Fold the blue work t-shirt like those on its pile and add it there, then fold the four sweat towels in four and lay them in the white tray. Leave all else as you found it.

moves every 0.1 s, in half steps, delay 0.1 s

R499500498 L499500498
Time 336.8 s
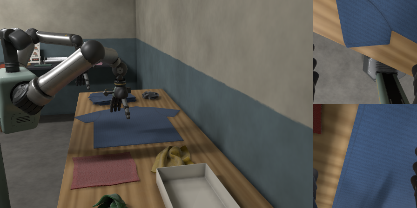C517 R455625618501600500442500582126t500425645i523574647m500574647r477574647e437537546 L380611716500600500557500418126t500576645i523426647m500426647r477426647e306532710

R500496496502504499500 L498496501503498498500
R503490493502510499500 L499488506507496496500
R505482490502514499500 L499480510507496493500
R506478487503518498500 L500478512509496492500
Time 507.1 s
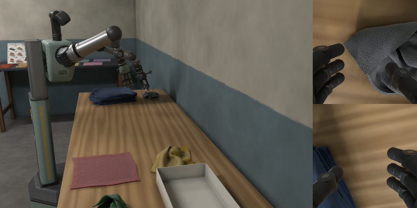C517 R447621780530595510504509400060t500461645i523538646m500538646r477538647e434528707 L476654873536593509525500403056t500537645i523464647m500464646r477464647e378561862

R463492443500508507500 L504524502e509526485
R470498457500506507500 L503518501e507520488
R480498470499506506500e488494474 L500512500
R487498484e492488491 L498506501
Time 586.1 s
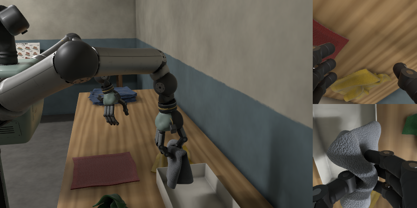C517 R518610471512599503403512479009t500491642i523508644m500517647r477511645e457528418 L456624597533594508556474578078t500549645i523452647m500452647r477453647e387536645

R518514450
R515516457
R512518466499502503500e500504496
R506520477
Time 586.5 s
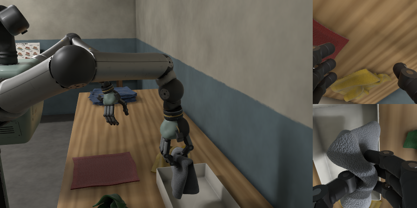C517 R522612461511599503403512479009t500491642i523508644m500517647r477511645e456530414 L456624597533594508556474578078t500549645i523452647m500452647r477453647e387536645

R503522491
R501532494500500500500
R501538497r500495499
R500544500
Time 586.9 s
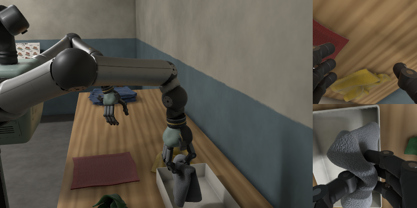C517 R524618457510599502403510479009t500491642i523508645m500517647r477511645e457532414 L456624597533594508556474578078t500549645i523452647m500452647r477453647e387536645

R502548503500500500500t500511495
R502552503
R504550502
R506548501500502500500r500494498
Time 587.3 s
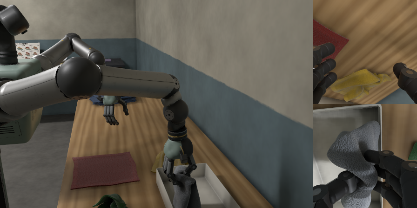C517 R524628458509600502403509479009t500491642i523508645m500517647r477511645e460537414 L456624597533594508556474578078t500549645i523452647m500452647r477453647e387536645

R508544502
R511542502e517536511
R517540504500500500500
R519538504502500499500
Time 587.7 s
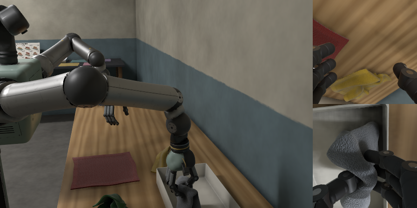C517 R527638458509600502403509479009t500491642i523508645m500517647r477510645e463544416 L456624597533594508556474578078t500549645i523452647m500452647r477453647e387536645

R525532505502500496500
R528530506501500494500
R530528506
R533528507501502494500
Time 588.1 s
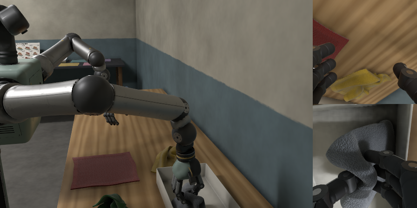C517 R533646459511599503403511479009t500491643i523508645m500517647r477510645e466549420 L456624597533594508556474578078t500549645i523452647m500452647r477453647e387536645

R536526508501502494500
R533526507501500494500
R533524507501500494500t500512495
R532524505501502494500
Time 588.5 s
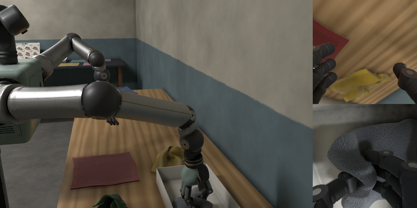C517 R541652461514599503403514479009t500491643i523508645m500517647r477510645e469554426 L456624597533594508556474578078t500549645i523452647m500452647r477453647e387536645

R533524507501500494500
R530520506501500494500i500497499m500487496e509530528
R525518505e508532523
R518514502500502496500
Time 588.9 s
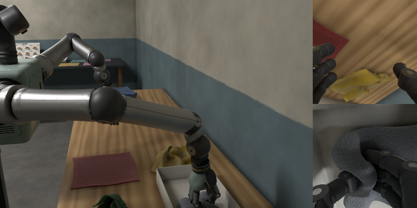C517 R548657463517598504404517479009t500491643i523508645m500517647r477510645e471559433 L456624597533594508556474578078t500549645i523452647m500452647r477453647e387536645

R514512503
hold
hold
hold
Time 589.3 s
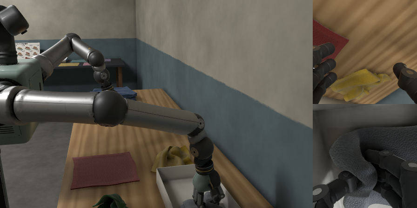C517 R551658464519598504404519479009t500491643i523508645m500517647r477510645e472562436 L456624597533594508556474578078t500549645i523452647m500452647r477453647e387536645

R499504498t500511495i500498499m500488497r500495498
R499502498500498500500t500504498i500501500m500492498r500499499
R499502498t500493501i500508502m500499499r500506501
R500500500t500493502i500506502m500497500r500504501
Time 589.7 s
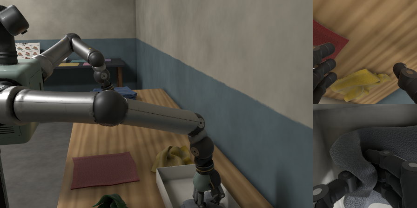C517 R551658464518598504404519478010t500490643i523509645m500517647r477511645e472562436 L456625597533594507556474578078t500549645i523452647m500452647r477453647e387536645

R500500500t500490502i500509502m500501500r500507501
R500500500m500499500r500504501
R500500500t500491500i500510501m500503499r500505500
R500498500t500497500i500506501m500501500r500501500
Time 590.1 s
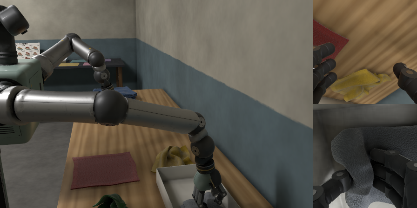C517 R552657464518598504404519479020t500480645i523517647m500518647r477517647e472562437 L456624597533594508556474578078t500549645i523452647m500452647r477453647e387536645

R502496499t500497500i500508500m500504500r500504500
R502494499502500499500t500499500i500506500
R502492499502500496500t500496500i500509500m500507500r500506500
R502488499502500492500t500499500i500504500m500504500r500502500
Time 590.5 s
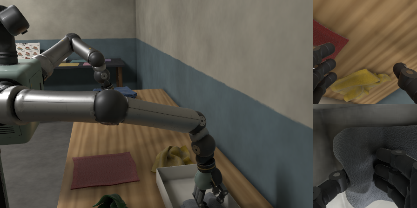C517 R553656464519598505404519479027t500477645i523525647m500521646r477521647e472561437 L456625597533594508556474578078t500549645i523452647m500452647r477453647e387536645

R503480501502500492500t500496500m500507500r500505500
R503474501502500492500t500498500i500498500m500505500r500502500
R500466500502500489500t500495500i500501500m500507500r500505500
R497456499503500491500t500498500i500499500m500500501r500502500
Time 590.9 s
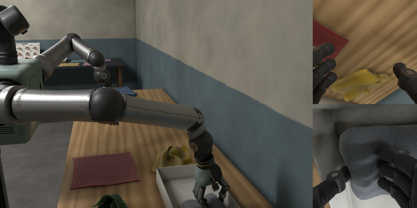C517 R554651464525597506406526479037t500473645i523527647m500528646r477525647e471559432 L456624597533594508556474578078t500549645i523452647m500452647r477453647e387536645

R491442497503500491500t500495500i500503500m500501500r500505500
R481434496502500492500t500498500i500501500m500498500r500502500
R467428493t500495500i500504500m500502500r500504500
R456422491t500499500i500501500m500501500r500501500
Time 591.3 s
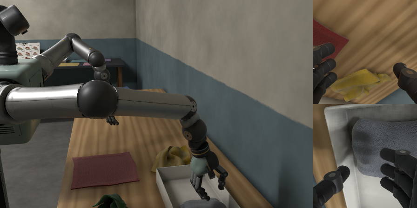C517 R551638464532595507408532479042t500470645i523529647m500529647r477529647e467552423 L456624597533594508556474578078t500549645i523452647m500452647r477453647e387536645

R444424487499500503500t500496500i500504500m500504500r500504500
R436432486498500508500t500499500i500501500m500501500r500501500e471456466
R438446485498500511500t500496500i500504500m500504500r500504500
R445462488498500511500t500493500i500507500m500506500r500507500
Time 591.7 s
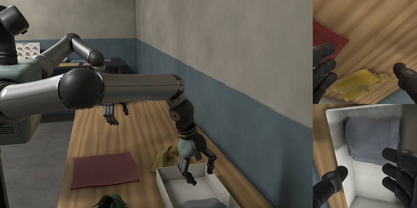C517 R539623461529596507407530479047t500467645i523531647m500532647r477531647e461543413 L456624597533594508556474578078t500549645i523452647m500452647r477453647e387536645

R467480493t500490500i500510500m500510500r500510500
R488494496t500488500i500511500m500511500r500511500
Rt500488500i500511500m500511500r500511500
hold
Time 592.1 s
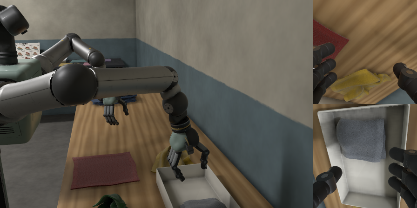C517 R533619459525597506406526479067t500457645i523542647m500542647r477542647e458539410 L456624597533594508556474578078t500549645i523452647m500452647r477453647e387536645

hold
hold
R498500501
R497500502
hold
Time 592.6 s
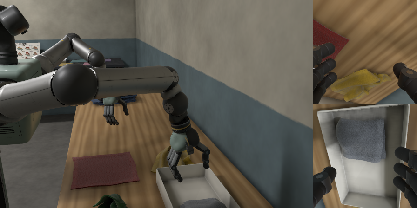C517 R533619459525597506406526479079t500451645i523548647m500547647r477548647e458539410 L456624597533594508556474578078t500549645i523452647m500452647r477453647e387536645

hold
hold
R487500506t500504500i500497500m500497500r500497500 L495502496501502502500t500496500i500503500m500503500r500503500
R472500516t500506500i500494500m500495500r500493500 L493504493499506503500t500495500i500506500m500505500r500506500
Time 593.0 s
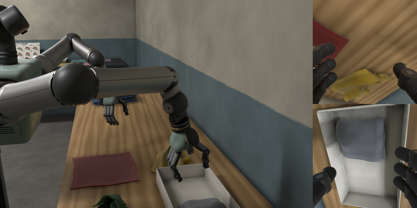C517 R533619460525597506406526479079t500451645i523548647m500547647r477548647e458539410 L456625597533594508556474578078t500549645i523452647m500452647r477453647e387536645

R457500526499500503500t500505500i500496500r500495500 L490504488500510504500i500505500r500504500
R445500533499500506500i500495500m500495500r500495500 L487506484500512504500i500505500m500505500r500504500
R433500544499500506500i500495500m500495500r500495500e498488504 L485510481500514507500i500505500m500505500r500505500
R421502551499500506500m500495500e495472510 L483512478501516509500t500497500m500505500
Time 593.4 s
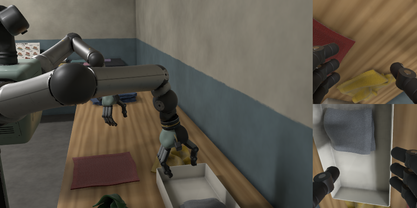C517 R523619466523597505405523479069t500455645i523542647m500542647r477542647e457539409 L454626594530595505563476574069t500544645i523458647m500458647r477458647e389536645

R415502553499500506500t500504500i500497500e498472516 L482510476501518509500t500496500
R416504554499500506500e504484517 L482510476501518509500t500500499i500500499m500501500r500500499
R419506555500500507500t500500499e505478526 L482512476502518511500t500496499i500503499m500502499r500503499
R419506555498500508500t500504499i500497499m500497499r500497499e506470534 L484512475500518512500t500499500i500501500m500501500r500501500
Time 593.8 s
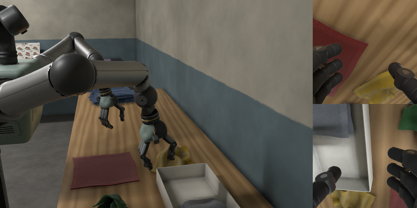C517 R505620478519598504404520479062t500458645i523539647m500538647r477538647e457534411 L450628589524597503574480564063t500542645i523461646m500462647r477461647e392534643

R422506556499500506500t500501500i500499500m500500499r500499500e508478538 L484512475499518510500t500497500i500501500m500501500r500501500
R423506557499500506500t500503500i500499500m500499500r500499500e513488539 L482512476501520509500t500499500m500499500r500499500
R423508557498500508500t500501500i500501500m500501500r500501500e517492544 L480510477501518509500
R423512557499500510500r500501500e517494548 L482510476501518509500
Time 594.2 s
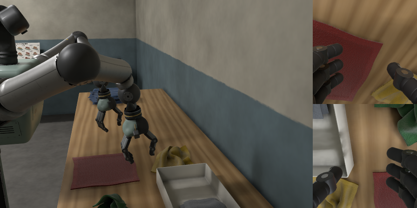C517 R488622490515599503403515479059t500460645i523537647m500537646r477537647e459529419 L446631583516599501584486553060t500540645i523462646m500462646r477462646e397533640

R425516558499500510500m500501500 L484512475501518509500
R427518560498500508500 L484512475499518510500
R427524560498500508500 L484512475499518510500
R428528558499500510500 L482510476501518509500i500499500
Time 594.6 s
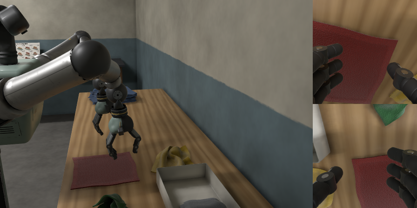C517 R471626503509600501403509479060t500460645i523538646m500538646r477538646e463529432 L443634578509600499591492541060t500540645i523462646m500462646r477462646e402532637

R428534558499500510500 L482510476501518509500
R431536559499500510500e516516576 L484510475501518509500
R441532552500500507500 L486510478501516509500
R451526542500500507500 L486508483500512507500
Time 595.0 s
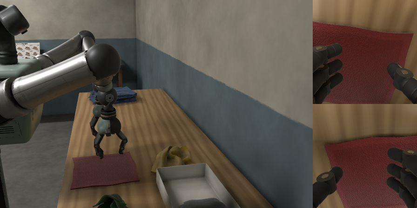C517 R456633516501600500402501479060t500460645i523538646m500538646r477538646e467532448 L439636573502600499596498528060t500540645i523462646m500462646r477462646e408532633

R463520531 L489506486500510504500
R474514522499500503500 L492504488500508504500
R485508510
hold
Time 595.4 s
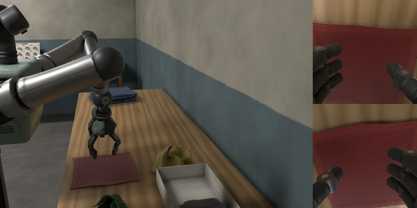C517 R449637523499600499402498479060t500460645i523538646m500538646r477538646e468535458 L438637570498600500598502521060t500540645i523462646m500462646r477462646e412532630

R499500498 L497500499
hold
hold
hold
R499508498 L499508498
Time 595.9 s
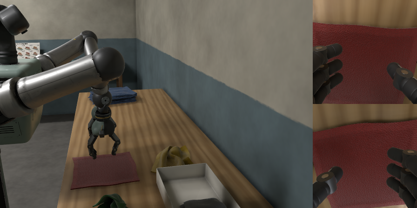C517 R449637523498600499402498479060t500460645i523538646m500538646r477538646e468536458 L437637570498600500598502521060t500540645i523462646m500462646r477462646e412532630

R499518498 L499518498
R499530498 L498530497e515512493
R500538500 L498538497
R499548498501500502500 L497546495
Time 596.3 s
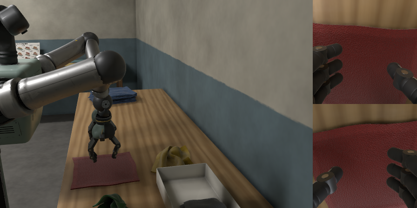C517 R449642523498600499402498479060t500460645i523538646m500538646r477538646e469538459 L437642570498600500598502521060t500540645i523462646m500462646r477462646e414534630

R499556498 L498554494e524548501
R499558498 L498560494e524560504
R499556498 L497558495e522554500
R499550498 L497550495e518540495
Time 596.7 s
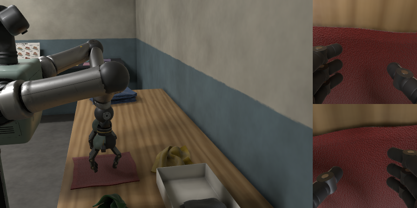C517 R450654523498600500402497479060t500460645i523538646m500538646r477538646e471546461 L437654569497600499598503521060t500540645i523462646m500462646r477462646e419543629

R499542498 L497540495501500497500
R498532497 L497530495
R499522498 L496522498e504528502
hold
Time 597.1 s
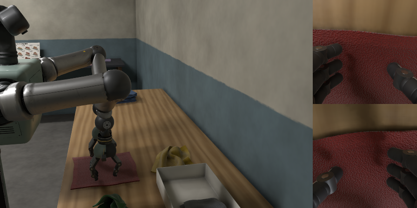C517 R450662522498600500402498479060t500460645i523538646m500538646r477538646e472553463 L437662568498600500598502521060t500540645i523462646m500462646r477462646e423550628

R499502498500498500500 L498504501
hold
hold
hold
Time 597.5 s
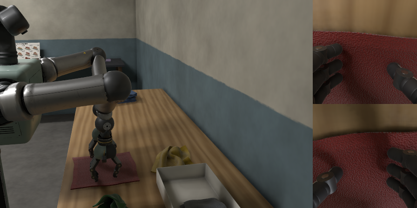C517 R450663522497600500402497478060t500460645i523538646m500538646r477538646e472554463 L437663568498600500598502521060t500540645i523462646m500462646r477462646e423553629

R498502501 L499502498
R497504499 L499504498
R497506499 L499504498
R499506498 L497504499
R499506498 L497506499
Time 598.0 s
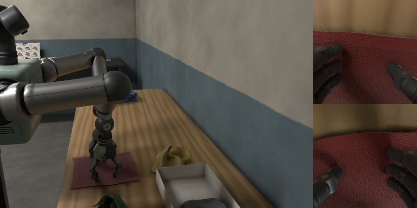C517 R450664522498600500402497478060t500460645i523538646m500538646r477538646e472554463 L437664568498600500598502521060t500540645i523462646m500462646r477462646e423553629

R497506499 L497506499
R497506499 L499504498
R499506498 L499506498
hold
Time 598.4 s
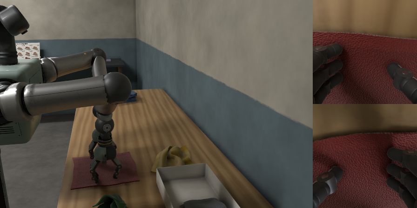C517 R450665523498600500402498478060t500460645i523538646m500538646r477538646e472555464 L437665568499600500598501521060t500540645i523462646m500462646r477462646e423554629

hold
R497506499
Li500500501m500501501
hold
Li500501501r500501501
Rt500500501
Rm500500501 Lt500500501m500501500
Rt500502500i500498500m500498500r500498500 Lt500498501i500502500m500502500r500502500
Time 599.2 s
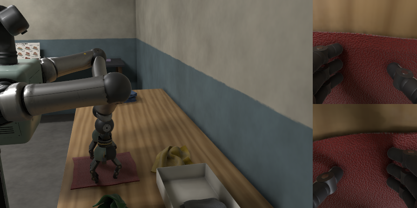C517 R450665523498600500402498478059t500461645i523538646m500537647r477538646e472555464 L437665568499600500598501521060t500540645i523462647m500462647r477462647e423554629

Rt500503500 Lt500497500
Rt500509499i500495500m500495500r500495500 Lt500491499i500505499m500505499r500505499
Rt500515497i500492499m500493499r500492499 L497504499t500485498i500508499m500508499r500508499
Rt500517497i500491499m500492499r500491499 Lt500483497i500509499m500509499r500509499
Rt500514497i500491499m500492499r500491499 Lt500486497i500509499m500509499r500509499
Rt500509499i500493500m500493500r500493500 Lt500491498i500508499m500507499r500508499
